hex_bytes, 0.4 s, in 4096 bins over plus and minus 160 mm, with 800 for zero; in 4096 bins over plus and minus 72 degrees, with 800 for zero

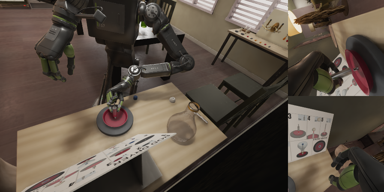R -213 288 345, -1 100 1, -42 0 -91, 19, tips 15 30 124, 24 64 125, 6 64 125, -10 40 66, -21 39 59. L -73 530 407, 13 41 -90, 99 -1 13, 6, tips 17 -32 124, 16 -60 125, 7 -45 62, -10 -43 56, -22 -42 51. Base. Camera 1379, 10 71 70, 99 -13 0

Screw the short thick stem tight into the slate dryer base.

800800800800800800CAF80080080080080080080080080080080080080080080080A810805800800800FFF800800800800800800800800800800800800800800800800800800
